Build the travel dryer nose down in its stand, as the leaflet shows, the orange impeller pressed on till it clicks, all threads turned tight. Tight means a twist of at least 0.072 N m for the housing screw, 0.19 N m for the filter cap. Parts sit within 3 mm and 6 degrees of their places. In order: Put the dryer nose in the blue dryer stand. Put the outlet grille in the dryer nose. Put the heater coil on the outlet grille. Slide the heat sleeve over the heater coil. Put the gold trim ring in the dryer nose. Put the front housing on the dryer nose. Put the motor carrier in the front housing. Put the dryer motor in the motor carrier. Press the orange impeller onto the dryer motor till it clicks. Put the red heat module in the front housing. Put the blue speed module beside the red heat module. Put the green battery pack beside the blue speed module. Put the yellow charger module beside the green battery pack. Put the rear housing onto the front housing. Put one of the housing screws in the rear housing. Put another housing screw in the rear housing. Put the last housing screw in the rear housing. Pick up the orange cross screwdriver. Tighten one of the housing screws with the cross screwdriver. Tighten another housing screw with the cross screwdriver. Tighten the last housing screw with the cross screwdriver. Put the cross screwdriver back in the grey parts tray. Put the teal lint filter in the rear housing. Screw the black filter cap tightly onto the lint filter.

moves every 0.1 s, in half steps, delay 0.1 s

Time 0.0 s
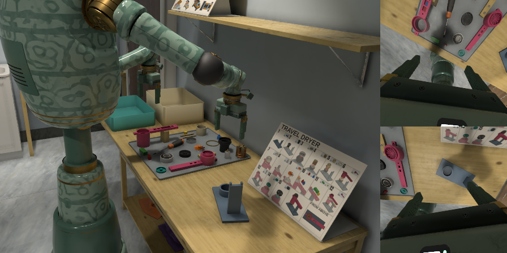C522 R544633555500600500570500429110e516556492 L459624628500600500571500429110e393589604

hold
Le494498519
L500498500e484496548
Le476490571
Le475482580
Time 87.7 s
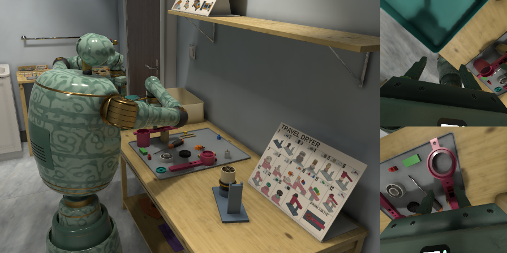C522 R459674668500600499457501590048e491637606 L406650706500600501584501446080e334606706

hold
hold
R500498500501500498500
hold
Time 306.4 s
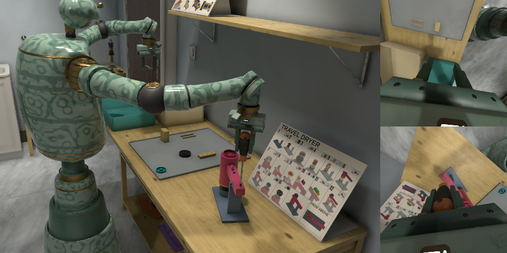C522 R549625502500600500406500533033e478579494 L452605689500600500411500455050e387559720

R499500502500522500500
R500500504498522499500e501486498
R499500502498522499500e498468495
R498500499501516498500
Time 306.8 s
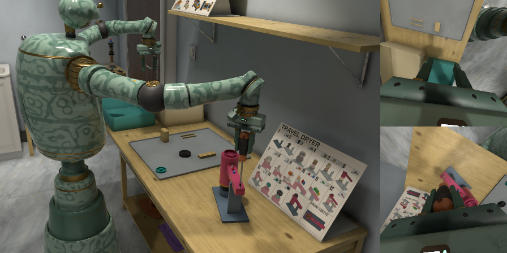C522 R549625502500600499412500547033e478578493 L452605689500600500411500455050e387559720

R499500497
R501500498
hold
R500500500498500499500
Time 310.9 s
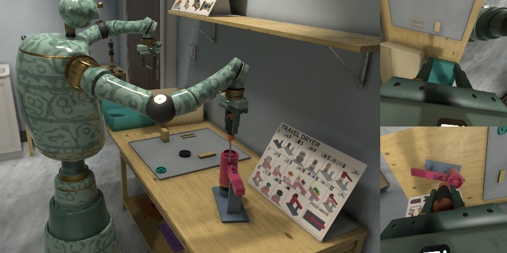C522 R543622536500600499452500588033e483591503 L452605689500600500411500455050e387559720

R502498501
R505500503501500498500
R509502505
R509502505
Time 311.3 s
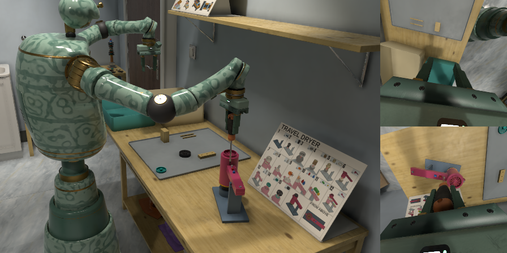C522 R544623536500600500452500588033e483591504 L452605689500600500411500455050e387559720

R509500505502500501500
R505504503
R502508501
R498510499
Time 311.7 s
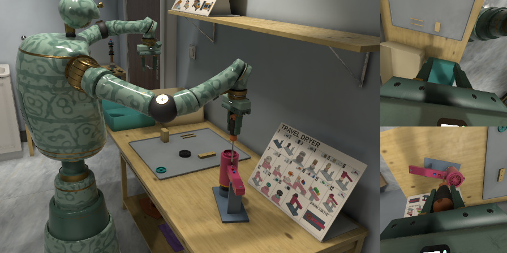C522 R545623537500600500452499588033e484591506 L452605689500600500411500455050e387559720

R498508499
R498498499500500500500
hold
hold
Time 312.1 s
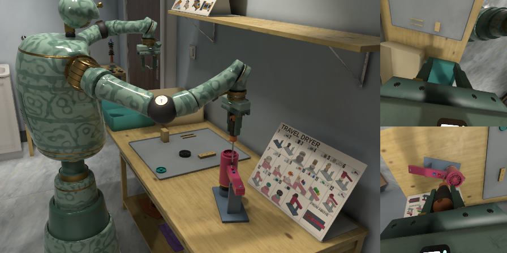C522 R545624537501600501452500588033e484592506 L452605689500600500411500455050e387559720

hold
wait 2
R498504499499500502500
R499508502499502502500
R499508502499508502500
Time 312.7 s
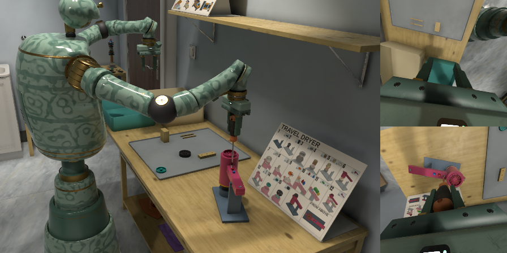C522 R545624537501600501452500588033e484592506 L452605689500600500411500455050e387559720

R499508502499520502500
R499508502501558503500
R499508502502596501500
R498508503502616501500
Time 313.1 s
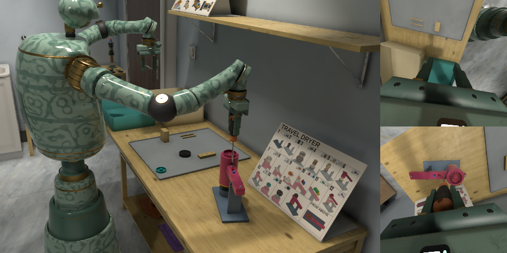C522 R545624537501600500479500598033e484591506 L452605689500600500411500455050e387559720

R500508504499620502500
R503508504501620503500
R503508502501620503500
R502508501500620500500
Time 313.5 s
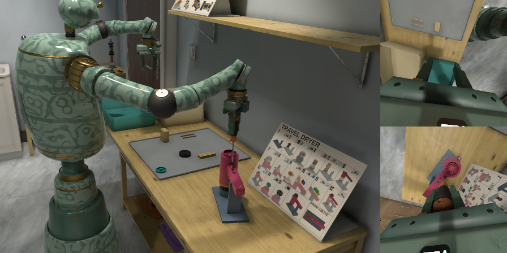C522 R546624538501600500560500580033e484587504 L452605689500600500411500455050e387559720

R502508501500620500500
R503508499502620501500
R505508498501620503500
R505508498501620503500
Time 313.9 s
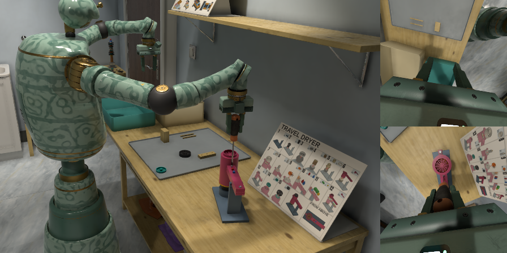C522 R546624539501600500600499497033e484583504 L452605689500600500411500455050e387559720

R504508497499620502500
R502508497500622500500
R500508496500620500500
R501508494502620501500
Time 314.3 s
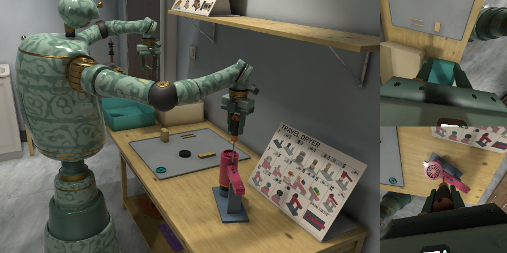C522 R547624538500600499571499429033e485581504 L452605689500600500411500455050e387559720

R501508494502620501500
R500508496501620503500
R500508496499620502500
R498508495499620502500
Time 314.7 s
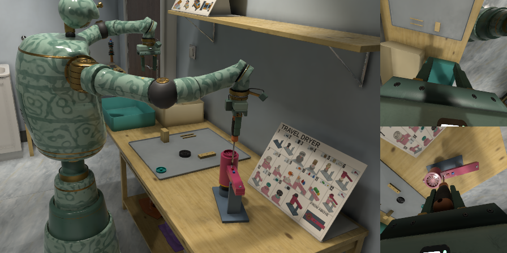C522 R547624537500600500493500400033e484578503 L452605689500600500411500455050e387559720

R496508495500620500500
R496508495500620500500
R496508495502612501500
R497508496502572501500
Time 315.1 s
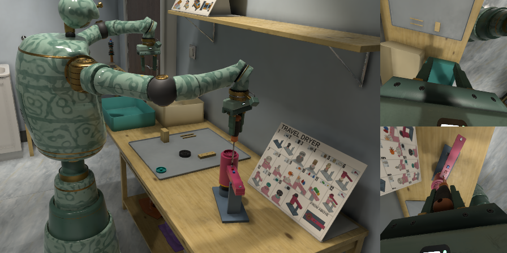C522 R547624537500600500415500447033e484575502 L452605689500600500411500455050e387559720

R498508499500530500500
hold
hold
R501498498501502503500
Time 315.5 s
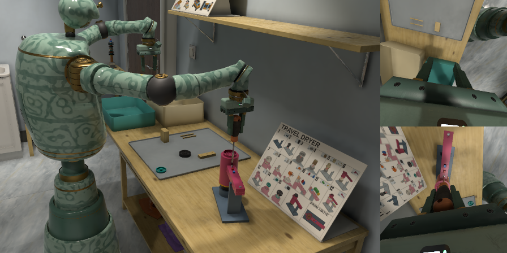C522 R547624537500600500409500458033e484575502 L452605689500600500411500455050e387559720

R501492498501496503500
R500490500500454500500
R501490503501408498500
R501494503500384500500
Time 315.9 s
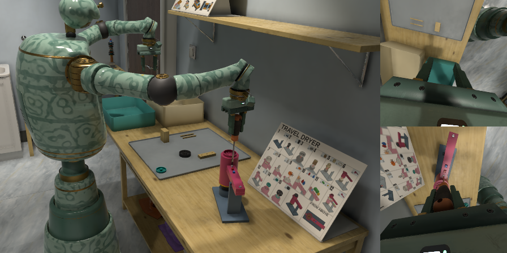C522 R547623537500600500420500440033e484575502 L452605689500600500411500455050e387559720

R501498503500380500500
R501498503498380499500
R500496504498380499500
R497496505500380500500
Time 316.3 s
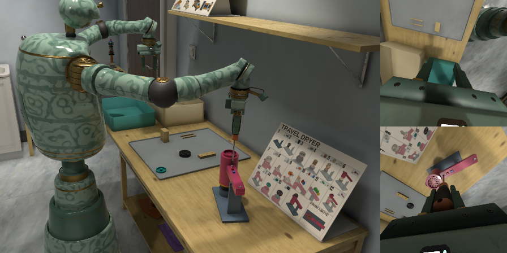C522 R547622537500600500504500400033e485578504 L452605689500600500411500455050e387559720

R497496505500378500500
R498498503500380500500
R496498503500380500500
R496498503500380500500
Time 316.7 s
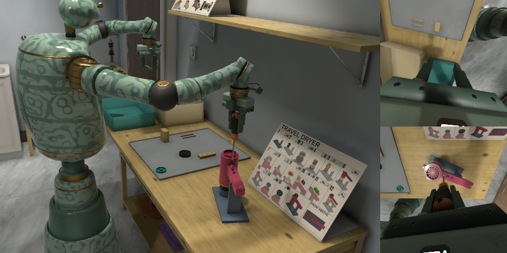C522 R547622538500600500572500431033e485580504 L452605689500600500411500455050e387559720

R495496502498380499500
R496496500498380499500
R496496500500378500500
R494498499500378500500
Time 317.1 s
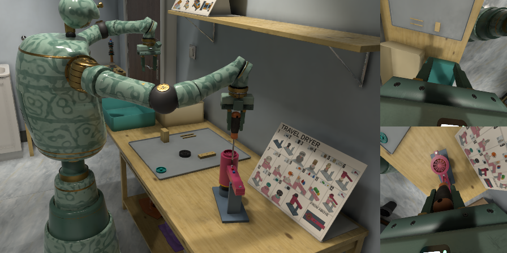C522 R546622539500600500599500511033e485583505 L452605689500600500411500455050e387559720

R494498499500378500500
R495498497500380500500
R497498498500380500500
R497496496500380500500
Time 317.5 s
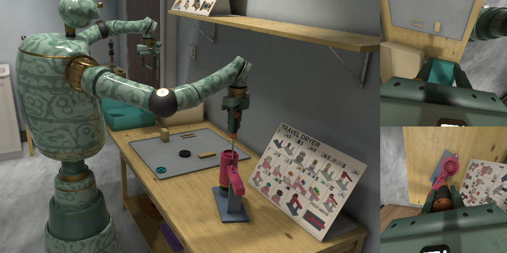C522 R545621538500600500546500589033e484587505 L452605689500600500411500455050e387559720

R498496495500378500500
R498496495500380500500e497508501
R499498497501388498500e499500497
R499498497501428498500
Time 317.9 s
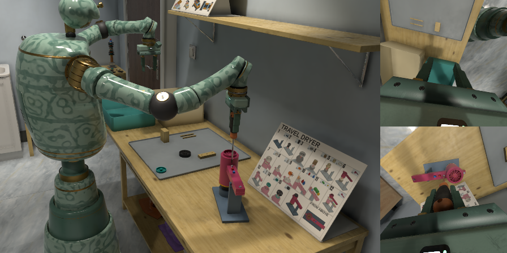C522 R545621537500600500464500593033e484589506 L452605689500600500411500455050e387559720

R498498499500470500500
hold
hold
R498510499500502500500
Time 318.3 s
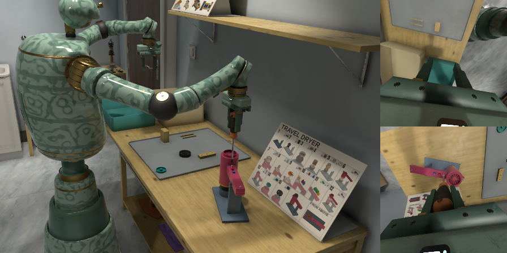C522 R545621537500600500452500588033e484589506 L452605689500600500411500455050e387559720

R498518499
R498520499500502500500
R498518499500504500500
R498510499500508500500
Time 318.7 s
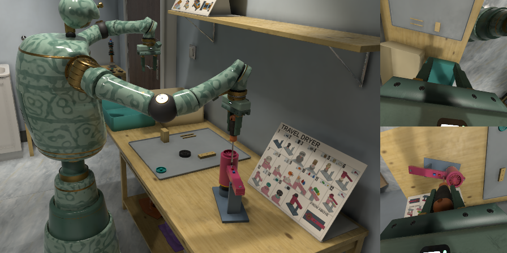C522 R545624537501600500453500588033e484591505 L452605689500600500411500455050e387559720

R497508501500520500500
R499508502499556502500
R501508503501594503500
R501508503501616503500
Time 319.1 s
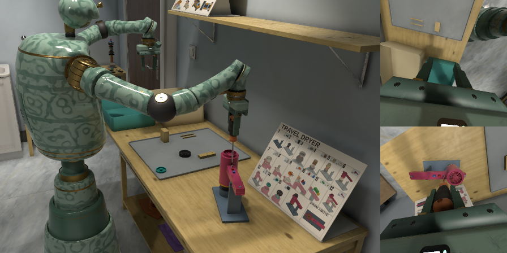C522 R545624538501600500489500599033e484589505 L452605689500600500411500455050e387559720

R500508504502620501500
R501508503500620500500
R501508503501618503500
R503508502501620503500
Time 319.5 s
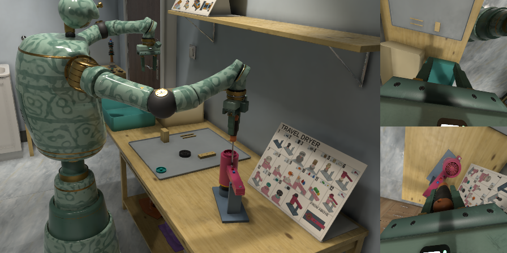C522 R545624538501600500567499574033e484586504 L452605689500600500411500455050e387559720

R504508500501622503500
R503508499502620501500
R503508499500620500500
R504508497499620502500
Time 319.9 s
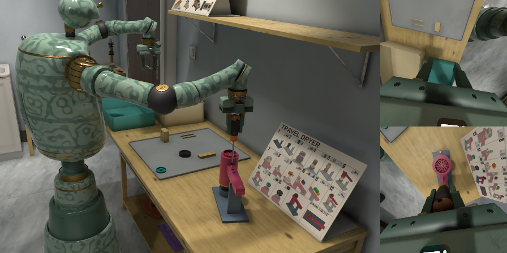C522 R546624539501600500600499497033e484583504 L452605689500600500411500455050e387559720

R504508497501620503500
R502508497501620503500
R500508496502620501500
R501510494502620501500
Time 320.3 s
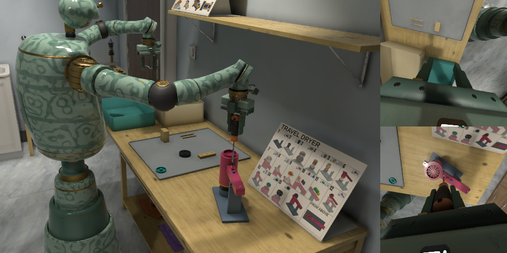C522 R547624538501600500563499423033e484580504 L452605689500600500411500455050e387559720

R501510494501622503500
R500510496501622503500
R498510495501622503500
R497510494501620503500
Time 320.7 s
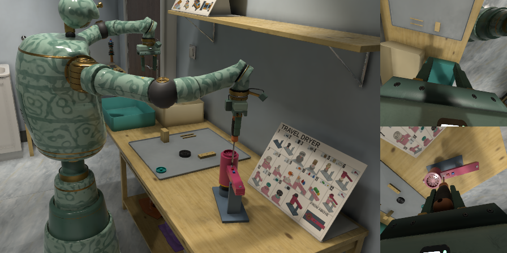C522 R547624538500600500493500400033e484578503 L452605689500600500411500455050e387559720

R496510495501620503500
R496508495501620503500
R495508497500612500500
R497508498500572500500
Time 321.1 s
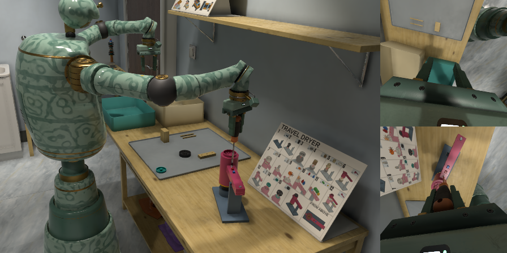C522 R547625537500600500415500447033e484575502 L452605689500600500411500455050e387559720

R498506499499528502500
R501506498501506503500
hold
hold
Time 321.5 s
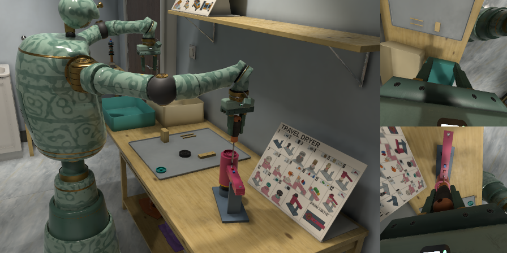C522 R547625537500600500409500458033e484575502 L452605689500600500411500455050e387559720

R498498499500502500500
R498490499500496500500
R500490500500454500500
R501492503500408500500
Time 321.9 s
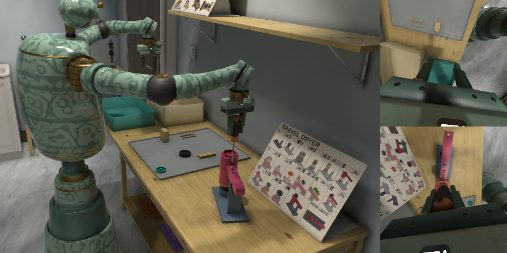C522 R547623537500600500415500448033e484575502 L452605689500600500411500455050e387559720

R501498503500384500500
R501500503500382500500
R501500503500380500500
R501498503498380499500
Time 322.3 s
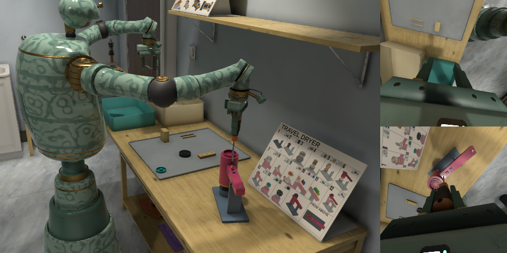C522 R547623537500600500472500404033e484577503 L452605689500600500411500455050e387559720

R498498503498380499500
R497498505500378500500
R497500505500378500500
R496500503500380500500
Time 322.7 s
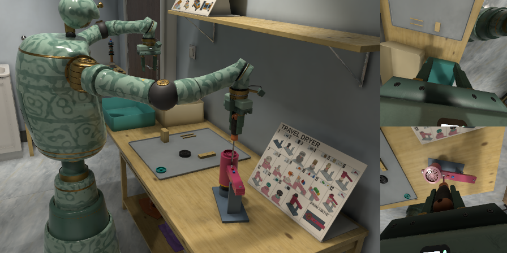C522 R547623538500600500564500423033e485580504 L452605689500600500411500455050e387559720

R495498502498380499500
R495498502498380499500
R495500502500380500500
R496498500500380500500
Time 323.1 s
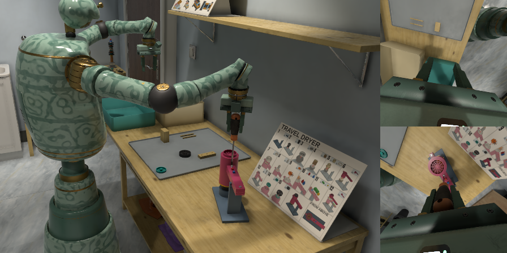C522 R546623539500600499599500489033e484583504 L452605689500600500411500455050e387559720

R496498500500378500500
R495500497500378500500
R495500497500378500500
R496498495500380500500
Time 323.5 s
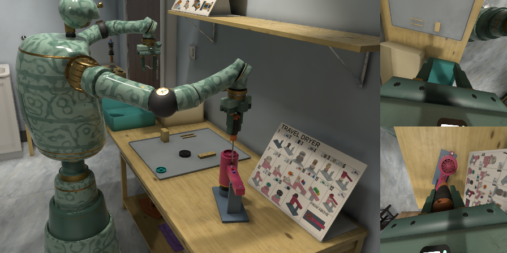C522 R545623538500600500564500577033e484587504 L452605689500600500411500455050e387559720

R497498496500380500500
R497500496500380500500
R497500496501380498500
R498500495501388498500
